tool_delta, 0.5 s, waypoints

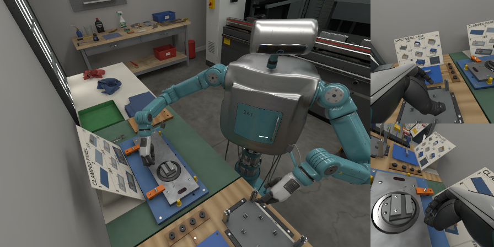R -216 741 592, 14 99 -2, -21 1 -98, 8, tips 16 35 124, 24 55 125, 5 60 125. L 240 655 355, -37 87 33, 65 -1 76, 37, tips 15 -11 124, 15 -82 126, 6 -44 74. Base. Camera 828, -4 65 76, 100 7 0

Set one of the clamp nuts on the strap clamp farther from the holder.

R534614511501479468492t500516494i498494498m500490495 L500500500500500500501t500500500i501501500m500500500 B500500500
